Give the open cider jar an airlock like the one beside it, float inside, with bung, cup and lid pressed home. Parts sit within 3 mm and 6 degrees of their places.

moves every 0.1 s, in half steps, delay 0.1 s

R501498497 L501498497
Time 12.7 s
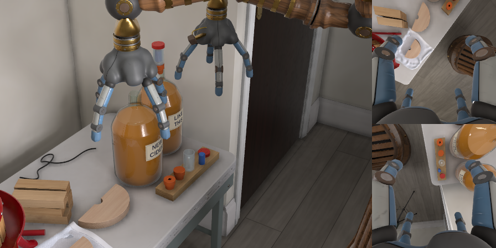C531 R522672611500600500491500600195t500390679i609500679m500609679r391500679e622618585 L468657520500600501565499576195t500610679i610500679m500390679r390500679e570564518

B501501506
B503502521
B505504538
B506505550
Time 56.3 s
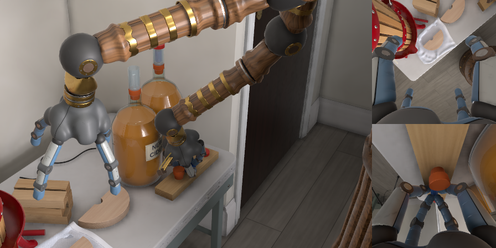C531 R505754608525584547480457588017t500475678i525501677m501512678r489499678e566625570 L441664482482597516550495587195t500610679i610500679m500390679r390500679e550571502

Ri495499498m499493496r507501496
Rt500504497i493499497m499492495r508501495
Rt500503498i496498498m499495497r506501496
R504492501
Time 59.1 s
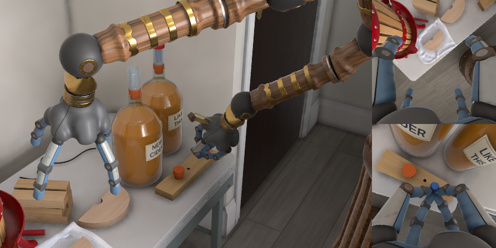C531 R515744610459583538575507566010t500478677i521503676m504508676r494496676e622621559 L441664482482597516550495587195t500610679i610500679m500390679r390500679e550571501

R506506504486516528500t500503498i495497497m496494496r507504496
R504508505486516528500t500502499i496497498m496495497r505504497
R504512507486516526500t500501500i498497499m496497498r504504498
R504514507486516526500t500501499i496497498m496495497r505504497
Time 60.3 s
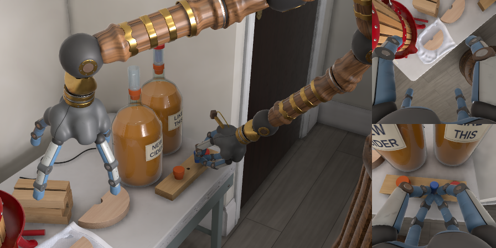C531 R516753613436569532576552540014t500476677i523501677m502509677r492497677e618624555 L440664482482597516549495587195t500610679i610500679m500390679r390500679e550571501

hold
hold
hold
R502500499502500499500
R501502497506500500500
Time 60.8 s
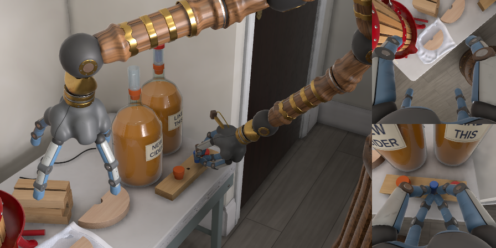C531 R516753613436569533576551540014t500476677i523500677m502510677r491498677e618624555 L441664482482597516549495587195t500610679i610500679m500390679r390500679e550571501

R503506497511498502500
R505510496514498504500
R505510496514500504500
R503508495511500502500
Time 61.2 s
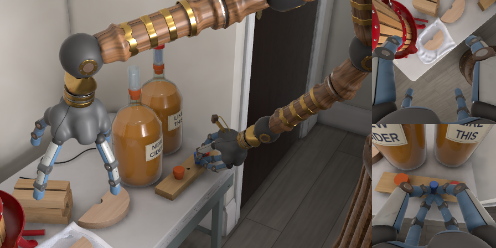C531 R516755613434565537574549545014t500476677i523500677m502510677r491498677e615626549 L441664482482597516549495587195t500610679i610500679m500390679r390500679e550571501

R503508497507500502500
R504508499504500501500
R504506499
hold
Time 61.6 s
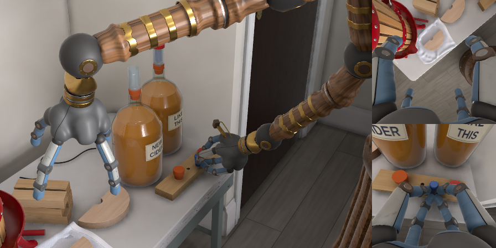C531 R517757612434563541574547548014t500476677i523500677m502510677r491498677e611628545 L441664482482597516549495587195t500610679i610500679m500390679r390500679e550571501

hold
hold
Ri500500499m498500499r500502499
Rt500497501i504500501m498509501r491502501
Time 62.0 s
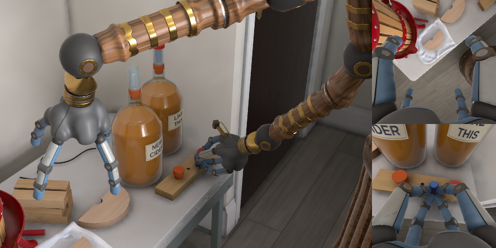C531 R517757612434563541574547548014t500476677i523500677m502510677r491498677e611628544 L441664482482597516549495587195t500610679i610500679m500390679r390500679e550571501

Rt500494502i507500502m498518502r481502502
Rt500493502i508500502m499520502r479501502
hold
hold
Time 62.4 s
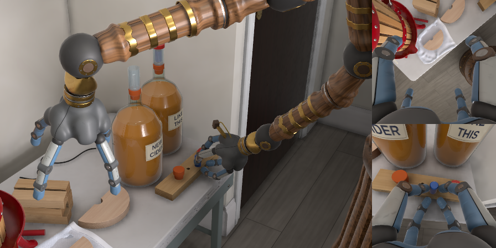C531 R517757612434563541574547548038t500470679i530500679m500527678r473500679e611628544 L441664482482597516549495587195t500610679i610500679m500390679r390500679e550571501

hold
hold
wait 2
R502490499t500498500i502500500m500502500r498500500
R502480499
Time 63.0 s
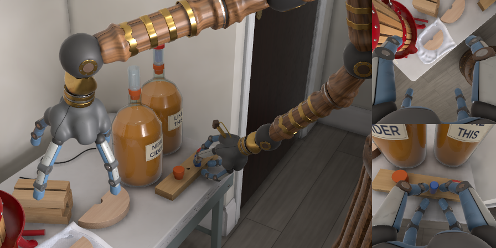C531 R517757612434563541574547548044t500468679i532500679m500532679r468500679e611628544 L441664482482597516549495587195t500610679i610500679m500390679r390500679e550571501

R502470499m500501500
R504466499
R504462501497500497500
R508462506495498491500
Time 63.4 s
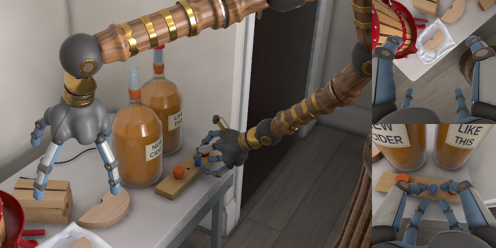C531 R517752612434563541574547548047t500467679i534500679m500533679r466500679e616627543 L441664482482597516549495587195t500610679i610500679m500390679r390500679e550571501

R515464508492498484500
R523468511488498477500
R525470513484498472500
R523472513483498470500
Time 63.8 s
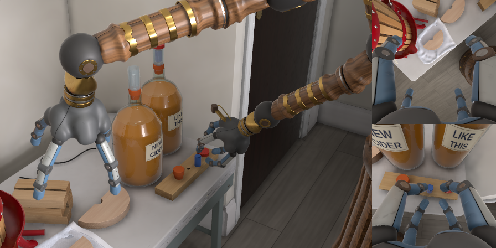C531 R520744614442573536579541545047t500467679i534500679m500533679r466500679e626621549 L441664482482597516550495587195t500610679i610500679m500390679r390500679e550571501

R521472512485498469500
R516474509486498471500
R506474504489498474500
R491478499495500479500e477498531
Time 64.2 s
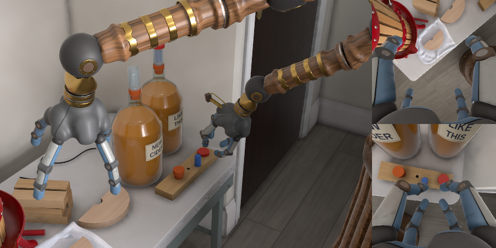C531 R525739616460588526586527543047t500467679i534500679m500533679r466500679e630615565 L441664482482597516550495587195t500610679i610500679m500390679r390500679e549571501

R469484489502504482500e461518503
R454490482506506485500
R453500480505508490500
R463510479502510493500e449540456
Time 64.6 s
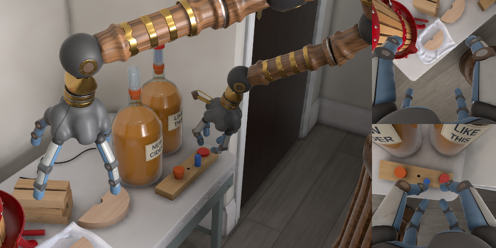C531 R520736615473593525590515541047t500467679i534500679m500533679r466500679e623617567 L441664482482597516549495587195t500610679i610500679m500390679r390500679e549571501

R476512479501510496500e461534452
R486506484502508499500e472522461
R495502491e484510478
hold
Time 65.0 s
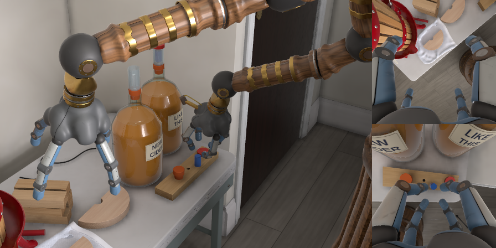C531 R514739611479594528593511535047t500467679i534500679m500533679r466500679e615624558 L440664482482597516550495587195t500610679i610500679m500390679r390500679e550571502

R501498497500500500500
hold
R499498498
hold
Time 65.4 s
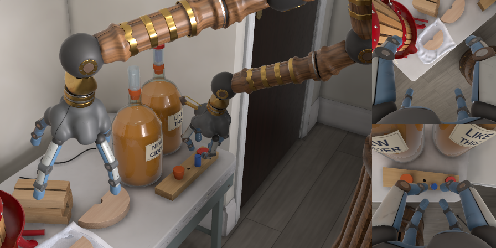C531 R514739611479594528593511534047t500467679i534500679m500533679r466500679e615624557 L441664482482597516550495587195t500610679i610500679m500390679r390500679e550571501

hold
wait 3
R504498499
hold
hold
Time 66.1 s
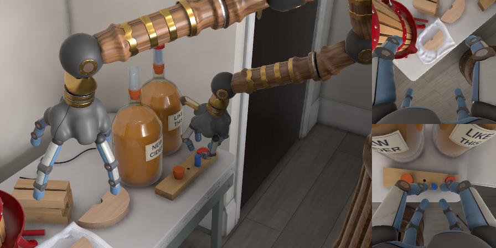C531 R514739611479594528593511534047t500467679i534500679m500533679r466500679e615624557 L441664482482597516549495587195t500610679i610500679m500390679r390500679e550571501

hold
R500500500497500499500
R499502503496500495500
R496506506492500490500
R495510510487500487500
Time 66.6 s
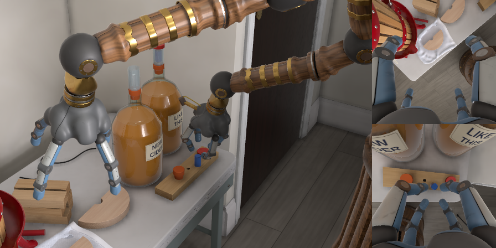C531 R514739611480594526594510534047t500467679i534500679m500533679r466500679e613625557 L441664482482597516549495587195t500610679i610500679m500390679r390500679e550571501

R492514513483502482500
R491516516480502479500e418518509
R491516510482500483500
R493516511485500486500e427510503
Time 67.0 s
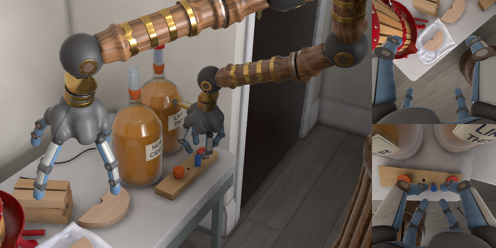C531 R512743614493599514595502533047t500467679i534500679m500533679r466500679e600628559 L441664482482597516549495587195t500610679i610500679m500390679r390500679e550571501

R497518505486500490500e434506503
R500524500488500496500e454500513
R503524501491500499500
R503520501
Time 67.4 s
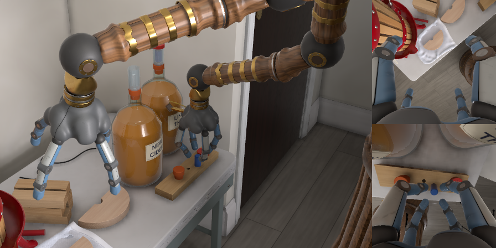C531 R511748615500600502594499533047t500467679i534500679m500533679r466500679e587629561 L440664482482597516550495587195t500610679i610500679m500390679r390500679e550571502

R500512500499500503500
R502504499
hold
hold
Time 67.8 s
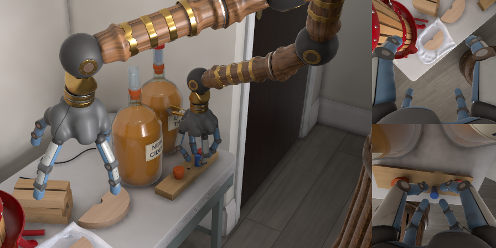C531 R511752615500600499594500533047t500467679i534500679m500533679r466500679e585628563 L441664482482597516549495587195t500610679i610500679m500390679r390500679e550571502

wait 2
R502496499
Rt500504500i497500500m500497500r504500500
Rt500506500i495500500m500495500r506500500
Rt500506500i495500500m500495500
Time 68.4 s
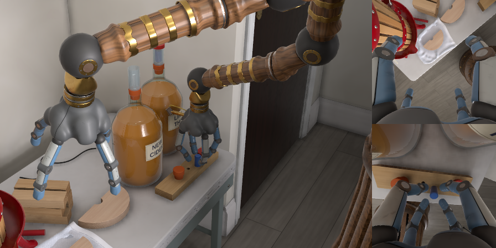C531 R511751615500600500594500533044t500469679i532500679m500532679r468500679e585628563 L441664482482597516549495587195t500610679i610500679m500390679r390500679e550571502

Rt500506500i494500500m500495500r506500500
Rt500506500i494500500m500495500r506500500
Rt500506500i494500500m500495500r506500500
Rt500507499i494500499m500494499r506500499
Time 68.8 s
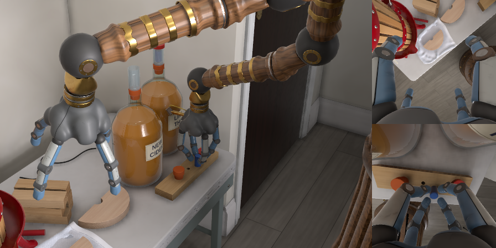C531 R511751615500600500594500533030t500477680i526500679m500526679r475500680e585628563 L441664482482597516549495587195t500610679i610500679m500390679r390500679e550571502

Rt500507499i494500499m500494499r506500499
Rt500506500i494500500m500495500r506500500
Rt500500499m500501500r505500500
Rt500502499i498500499m500497499r502500499
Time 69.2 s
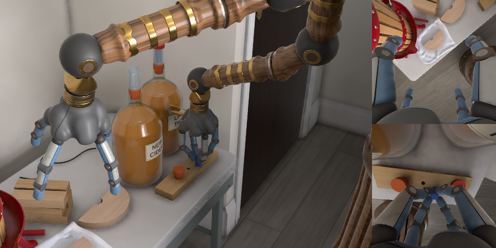C531 R511751615500600500594500533020t500483680i520500680m500522680r481500680e585628563 L441664482482597516549495587195t500610679i610500679m500390679r390500679e550571502

Rt500506496i493500495m500492495r507500495
Rt500510496i488500493m500487494r511500493
Rt500510495i487500493m500486493r513500493
hold
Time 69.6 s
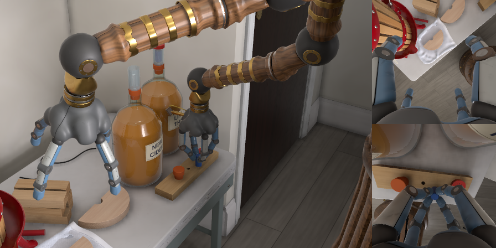C531 R511751615500600500594500533018t500484679i519500678m500521678r482500678e585628563 L440664482482597516549495587195t500610679i610500679m500390679r390500679e550571502

hold
R501488497
R499474498501498502500
R498458494503494503500
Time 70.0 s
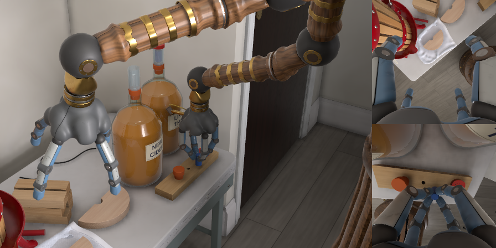C531 R511750615499600500594501533017t500484679i519500678m500521678r482500678e586628563 L440664482482597516549495587195t500610679i610500679m500390679r390500679e550571502

R497444491506490504500e532504483
R492430488506484506500e554492509
R490420484507480508500e564482527
R491412480510476509500e565478524
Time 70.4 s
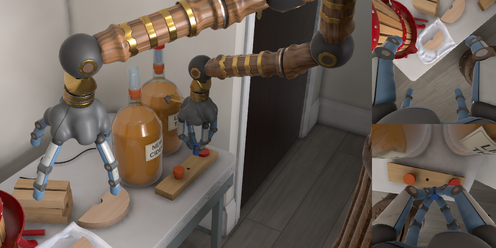C531 R509737614495600504591503542017t500484679i519500678m500521678r482500678e594628560 L440664481482597516549495587195t500610679i610500679m500390679r390500679e550571502

R487404475510472511500e565478522
R485400474512470511500e560476526
R483402474514468510500e554474528
R480402473514468510500e546472529
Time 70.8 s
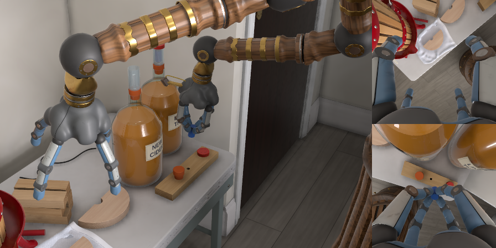C531 R505716609485598512580504560017t500484679i519500678m500521678r482500678e610623565 L441664482482597516549495587195t500610679i610500679m500390679r390500679e550571502

R480404473514470510500e537474530
R478404472515468508500e527476531
R475404468515468506500e516478535
R469406464514468504500e504480537
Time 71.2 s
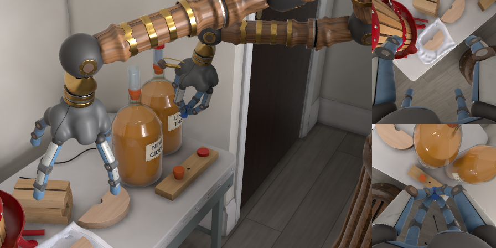C531 R500695603476595519563501578017t500484679i519500678m500521678r482500678e619617571 L441664482482597516549495587195t500610679i610500679m500390679r390500679e550571501

R464410462514468504500e493484536
R461412458513466502500i488501493e481490536
R456414456513466500500e466494537
R451418455512466498500e451498536
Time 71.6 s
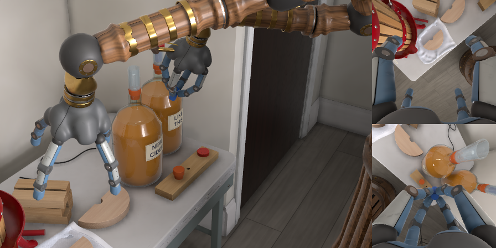C531 R492676595469593522542493591017t500484679i519500678m500521678r482500678e619614579 L441664482482597516549495587195t500610679i610500679m500390679r390500679e550571501

R449422454511466496500e438500536
R450424460511466494500e432500536
R449422467511466494500e428498537
R450424477509466495500e425492540
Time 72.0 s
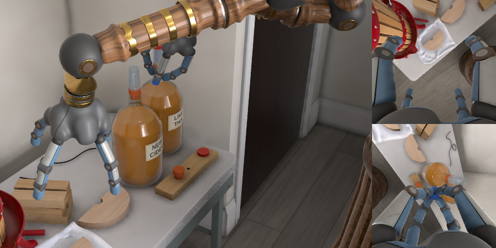C531 R480659586467592521517484597017t500484679i519501678m500521678r482500678e607613587 L440664482482597516549495587195t500610679i610500679m500390679r390500679e550571502

R451426487509468495500e424484545
R456434500508468493500e428474550
R460446513507468489500e432464555
R465462527506468487500
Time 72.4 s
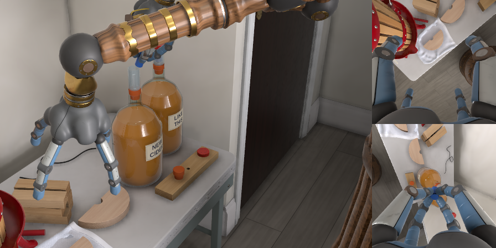C531 R469644585467593518491478597017t500484679i519501678m500521678r482500678e590610597 L440664482482597516550495587195t500610679i610500679m500390679r390500679e550571502

R470478536503470484500
R476490542500472481500
R480500547499472479500
R485510549497472480500i488502494r512499493
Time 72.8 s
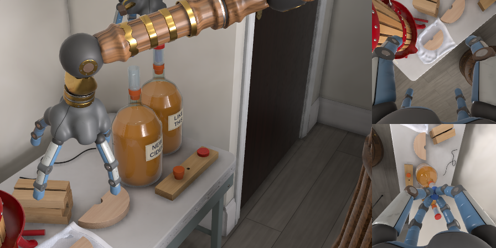C531 R463640593477596513466479592017t500484679i519501678m500521678r482500678e578600608 L440664482482597516549495587195t500610679i610500679m500390679r390500679e550571502

R488516553495474479500
R491522554495476479500e458472520
R492528551493476479500
R496530544492480484500
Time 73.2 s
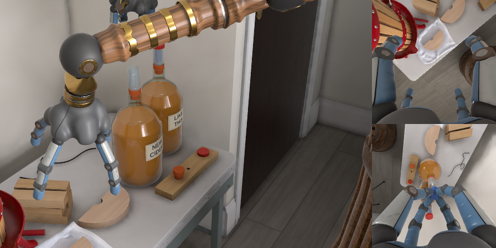C531 R460645605492599506446491583017t500484679i519501678m500521678r482500678e569591615 L441664482482597516549495587195t500610679i610500679m500390679r390500679e550571502

R500528538494484489500
R504526524496490493500
R507520515497494497500
R506512506
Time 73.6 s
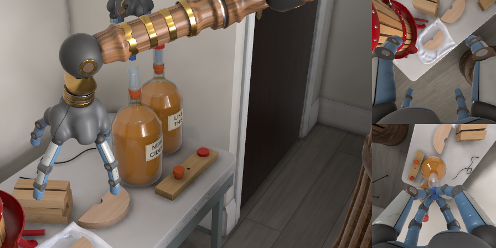C531 R460652612500600500436500577017t500484679i519501678m500521678r482500678e565588618 L440664482482597516549495587195t500610679i610500679m500390679r390500679e550571502

R504504501500500500500
R503498497500500500500
hold
hold
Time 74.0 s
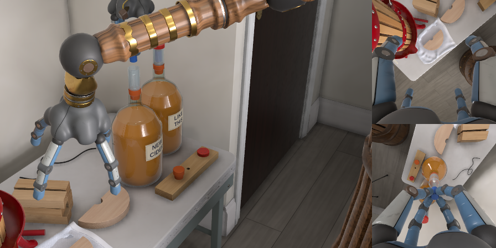C531 R461653612500600500436500577017t500484679i519501678m500521678r482500678e565588617 L440664482482597516549495587195t500610679i610500679m500390679r390500679e550571502

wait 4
R502502493
R502510487
R503522484
R502530489501500502500
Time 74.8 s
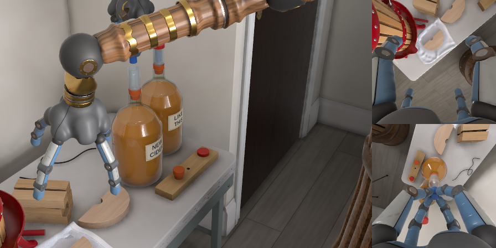C531 R461654611500600500436500577017t500484679i519501678m500521678r482500678e565589617 L441664482482597516549495587195t500610679i610500679m500390679r390500679e550571502

R502530493
R503526497
R504520499
R501512497
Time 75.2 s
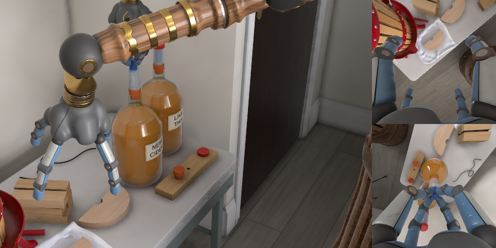C531 R461661610500600500436500577017t500484679i519501678m500521678r482500678e566592615 L440664482482597516549495587195t500610679i610500679m500390679r390500679e550571502

R501506497
hold
hold
hold
